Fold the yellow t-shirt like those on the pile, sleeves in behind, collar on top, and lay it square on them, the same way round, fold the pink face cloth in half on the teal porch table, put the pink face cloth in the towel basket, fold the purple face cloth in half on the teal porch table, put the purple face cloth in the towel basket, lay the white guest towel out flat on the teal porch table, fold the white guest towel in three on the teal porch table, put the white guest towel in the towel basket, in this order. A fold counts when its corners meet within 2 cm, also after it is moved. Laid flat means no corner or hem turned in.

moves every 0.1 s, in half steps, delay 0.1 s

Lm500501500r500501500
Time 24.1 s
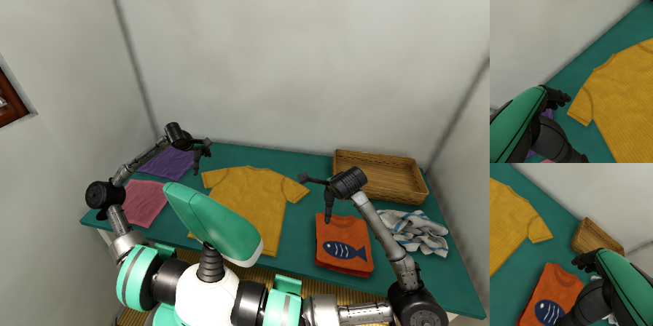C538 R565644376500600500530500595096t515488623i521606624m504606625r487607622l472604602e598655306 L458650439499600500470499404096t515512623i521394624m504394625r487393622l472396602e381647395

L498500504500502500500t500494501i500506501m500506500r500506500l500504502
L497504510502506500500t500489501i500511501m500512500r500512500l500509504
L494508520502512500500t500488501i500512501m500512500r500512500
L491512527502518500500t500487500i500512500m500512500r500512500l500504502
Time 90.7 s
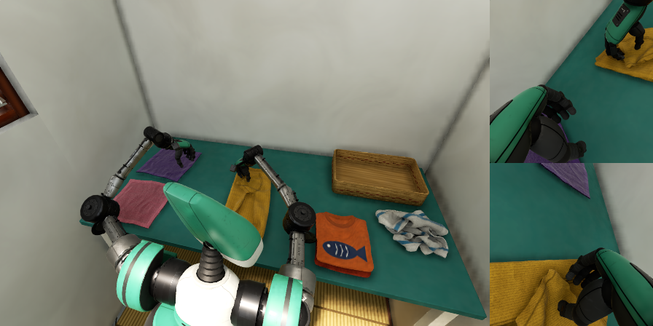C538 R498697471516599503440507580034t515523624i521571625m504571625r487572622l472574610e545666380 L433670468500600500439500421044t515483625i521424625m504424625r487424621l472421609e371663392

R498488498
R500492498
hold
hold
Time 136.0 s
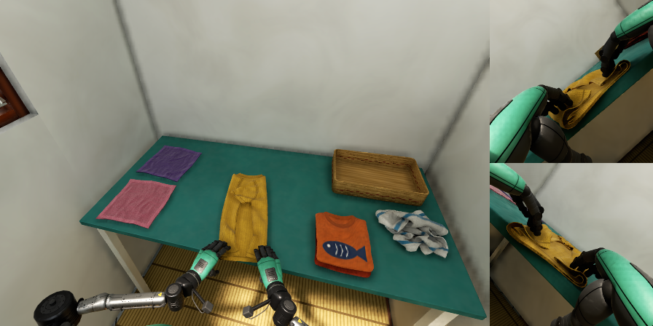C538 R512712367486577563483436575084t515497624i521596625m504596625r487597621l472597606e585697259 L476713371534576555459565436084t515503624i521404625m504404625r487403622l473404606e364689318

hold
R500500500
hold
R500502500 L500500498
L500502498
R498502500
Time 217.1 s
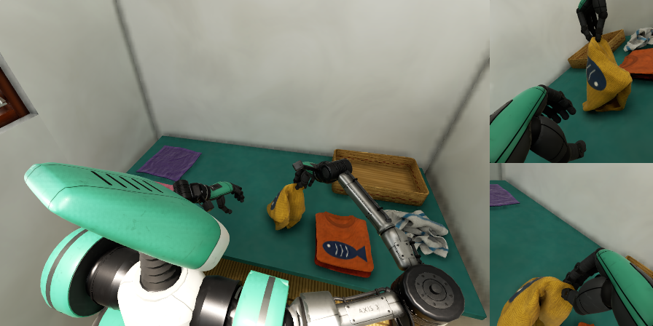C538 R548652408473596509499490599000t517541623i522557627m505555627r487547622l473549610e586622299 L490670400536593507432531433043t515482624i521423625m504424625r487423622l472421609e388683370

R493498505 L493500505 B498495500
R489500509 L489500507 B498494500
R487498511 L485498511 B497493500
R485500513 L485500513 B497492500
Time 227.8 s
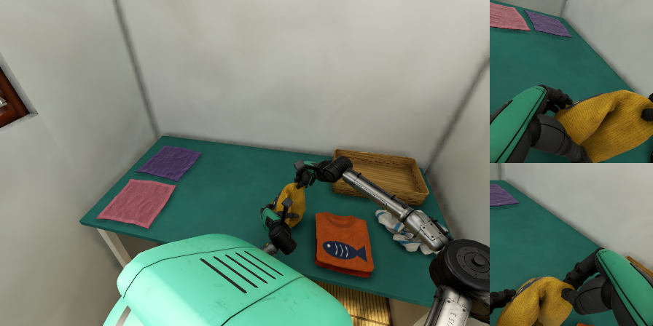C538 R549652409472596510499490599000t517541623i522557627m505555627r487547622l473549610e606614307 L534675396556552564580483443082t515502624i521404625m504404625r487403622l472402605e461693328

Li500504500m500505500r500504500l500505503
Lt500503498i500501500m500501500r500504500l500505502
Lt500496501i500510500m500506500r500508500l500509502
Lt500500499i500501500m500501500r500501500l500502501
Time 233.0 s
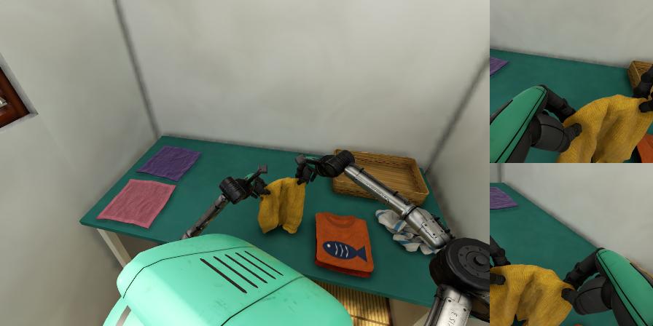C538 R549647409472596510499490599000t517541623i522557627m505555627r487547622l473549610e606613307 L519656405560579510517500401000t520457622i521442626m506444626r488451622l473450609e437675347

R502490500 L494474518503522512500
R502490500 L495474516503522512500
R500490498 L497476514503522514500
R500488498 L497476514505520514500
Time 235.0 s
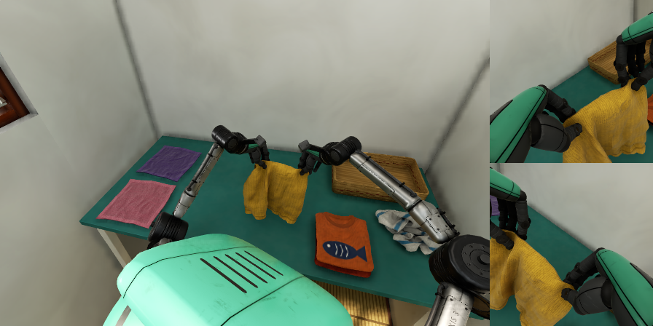C538 R550636409472596510499490599000t517541623i522557627m505555627r487547622l473549610e605610307 L518636416529596496454511412000t520457622i521442626m506445626r488452622l473450609e443651360

R508496499502500498500 L508498501502502500500
R520494498504500496500 L518496502504502500500
R532492499506500497500e514496483 L532494501506502499500
R540490500507498495500 L542492500508502499500
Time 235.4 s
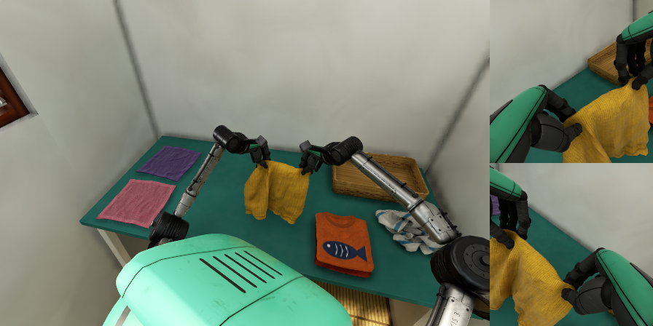C538 R553635409474596512499488599000t517541623i522557627m505555627r487547622l473549610e606610305 L520636417529596498453512412000t520457622i521442626m506445626r488452622l473450609e445651360

R548488500509498493500 L550492503512502501500
R556490501511498493500t504538477 L556492505512502499500
R562490504511498493500 L560494505512502499500
R562490506511498493500 L562496506514502499500i498528487
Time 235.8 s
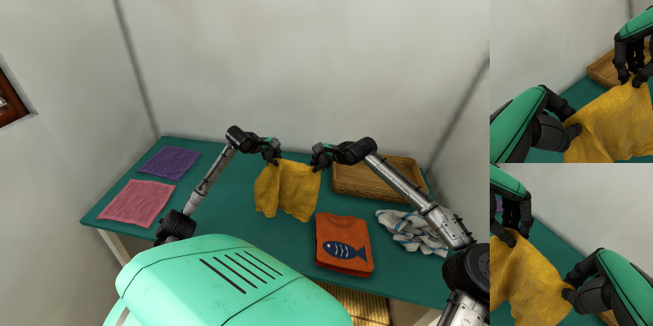C538 R564633410478596518497481598000t517541623i522557627m505555627r487547622l473549610e610611301 L531634418529595505452519414000t520457622i521442626m506445626r488452622l473450609e452649361

R562492506511500493500 L562496508514504499500
R562494506511500493500e518506480 L562498508514504499500
R560496505511498493500e516504481 L562498508512502499500t501465479l500501500
R560498505511498493500 L562498508512502499500
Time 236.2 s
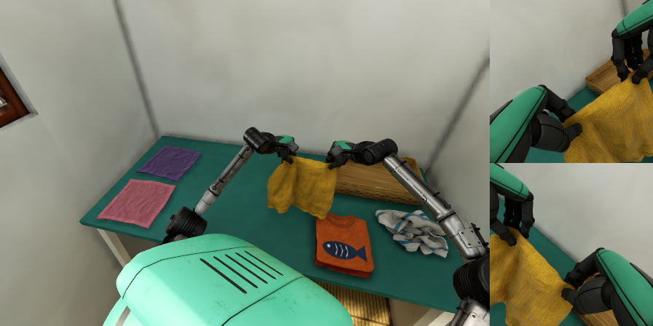C538 R578632412483595525495473596000t517541623i522557627m505555627r487547622l473549610e614612297 L545634420529595514450527418000t520457622i520442627m506445626r488452622l473450609e460646361

R562500508511500495500 L561500510510502497500
R561498510510500497500 L561502512510500497500
R559500511508500497500 L559504511510500497500m499514493
R561502512508500497500 L559504511510500497500
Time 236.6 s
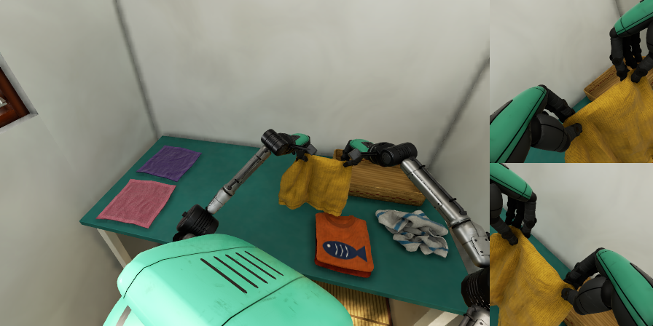C538 R593632415486593533493466594000t517542623i522557627m505555627r487547622l473549610e616616295 L560634423531593521449535421000t520457622i520442627m505445626r488452622l473451609e469644359

R559502511508500497500 L559506513508500497500r500501500
R559504511508500497500 L561508514508500497500
R559504513508500497500 L561508514508500497500i499529487e537474487
R557504515508500499500 L559508511508500497500e531466489
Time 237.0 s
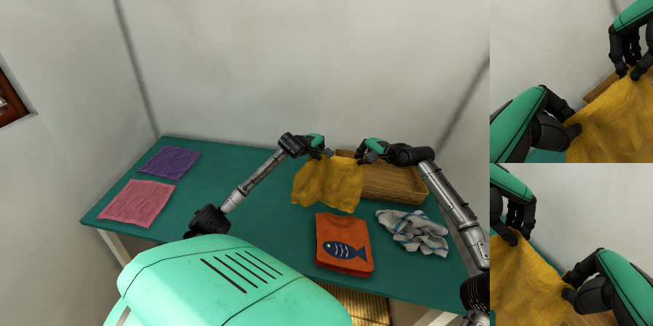C538 R605633417488592538492461592000t517542623i522557627m505555627r487547622l473549610e617619295 L571636426532591526450539423000t520457622i520442627m503445626r487452622l473451609e479639357

R551504513508502499500 L551506513508498497500e529464489
R543504510506502499500 L541506510506498497500t502464478e527470488
R533504507504500498500 L532504507504500496500e523478490
R522502506504500498500 L522504506504500498500e517484491
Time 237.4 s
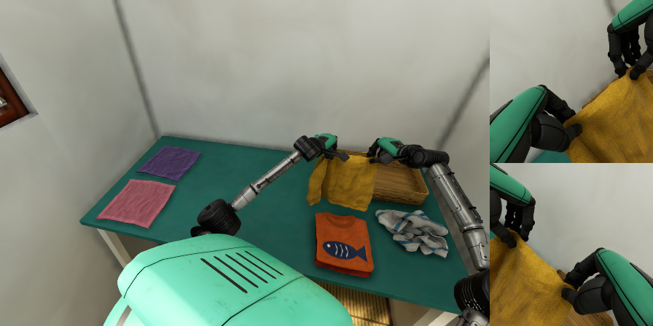C538 R615634420489590542493457590000t517542623i522557627m505555627r487547622l473549610e616622297 L582637429534589530451544425000t520458623i520443627m503446626r488453622l473451609e485633354

R510500503 L510502503
L502498500m501514493
hold
hold
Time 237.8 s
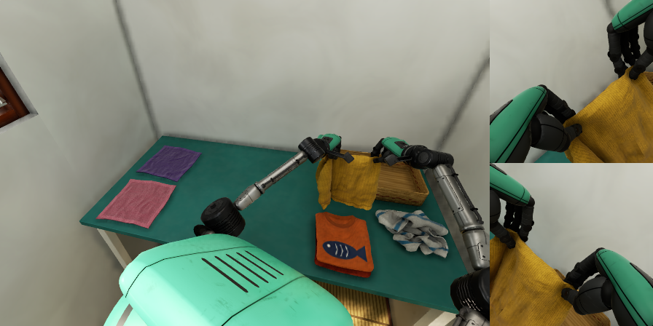C538 R617634421490590543492456589000t517542623i522557627m505555627r487547622l473549610e616622297 L584638430534589531451545425000t520458623i520443627m501447626r488453622l473451609e486631354

Lt502463478i499529486
hold
R500498500
hold
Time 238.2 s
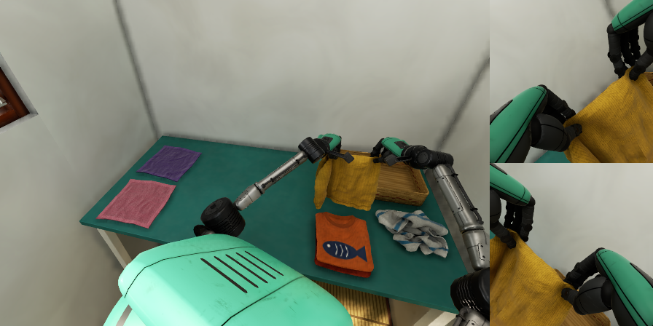C538 R617634421490590543492456589000t517542623i522557627m505555627r487547622l473549610e616622297 L584638430534589531451545425000t520457623i520443627m501447626r488453622l473451609e486631354

hold
hold
hold
hold
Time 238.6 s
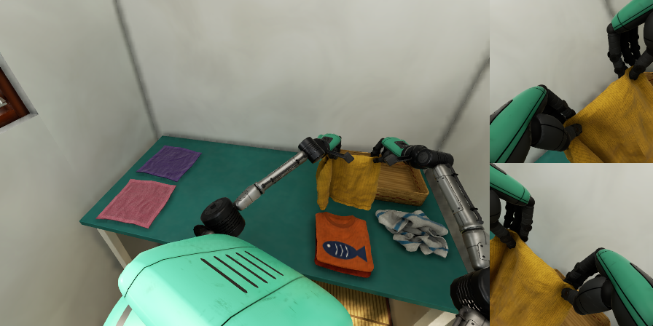C538 R617634421490590543492456589000t517542623i522557627m505555627r487547622l473549610e616622298 L584638430534589531451545425000t520457623i520443627m501447626r488453622l473451609e486631354

hold
hold
hold
hold
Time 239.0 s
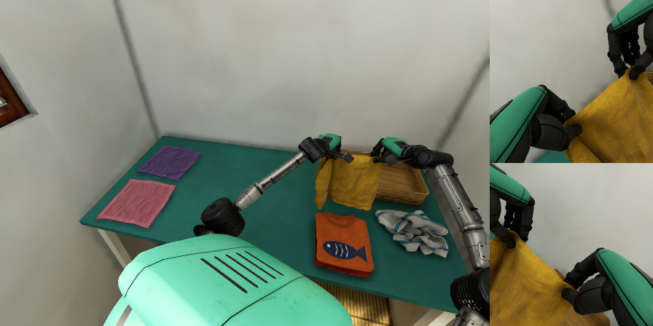C538 R617634421490590543492456589000t517542623i522557627m505555627r487547622l473549610e616622298 L584638430534589531451545425000t520457623i520443627m501447626r488453622l473451609e486631354

hold
hold
hold
hold
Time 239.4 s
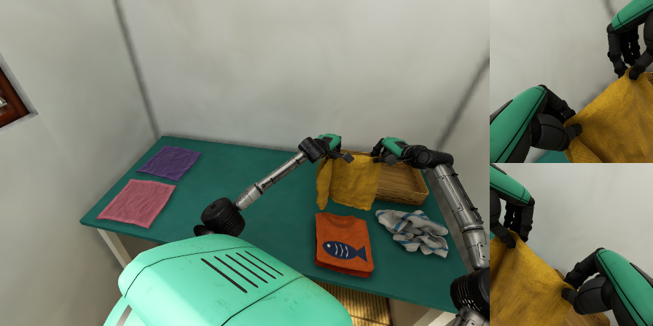C538 R617634421490590543492456589000t517542623i522557627m505555627r487547622l473549610e616622298 L584638430534589531451545425000t520457623i520443627m501447626r488453622l473451609e486631354

hold
hold
hold
hold
hold
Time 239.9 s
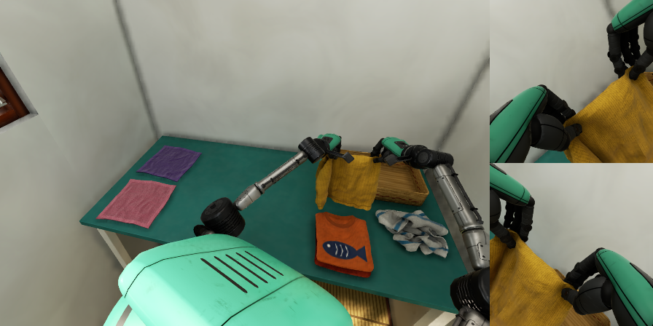C538 R617634421490590543492456589000t517542623i522557627m505555627r487547622l473549610e616622298 L584638430534589531451545425000t520457623i520443627m501447626r488453622l473451609e486631354

hold
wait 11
R504496498 L504496498
R510492497 L510492497
R517490493 L519488494e515476487
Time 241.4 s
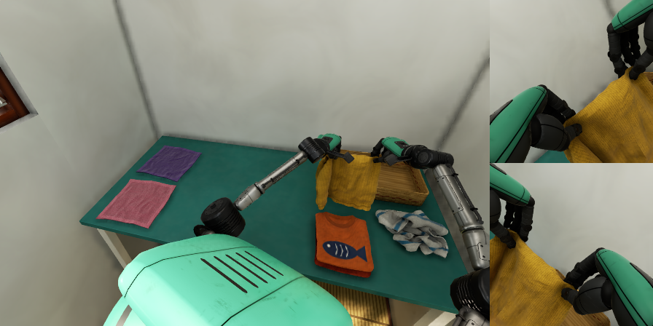C538 R618634421490590543492456589000t518542623i522557627m505555627r487547622l473549610e616622298 L585637430534589531451545425000t520457623i520443627m501447626r488453622l473451609e487630353

R523488490500498500500 L523488490e519472486
R529490487 L529490487500500498500e526474480
R533494485 L534494483e532476475
R536498481 L536498481e535476469
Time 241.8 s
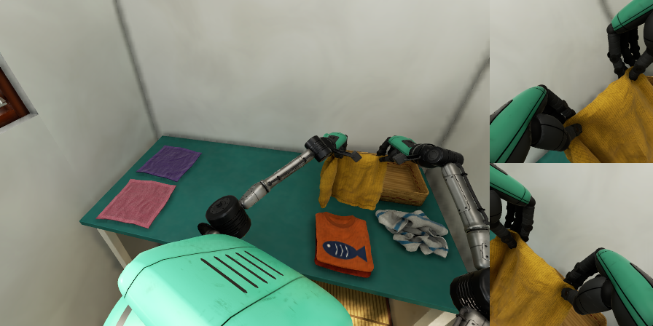C538 R623632419489590543492456589000t518542623i522557627m505555627r487547622l473549610e616622297 L590636428535588531452545425000t520457623i520443627m501447626r488453622l473451609e493625349

R534504479 L534504479e535480469
R530510481 L528510480e524490478
R522518482 L522516482e513500487
R511528487 L511528487e497510506
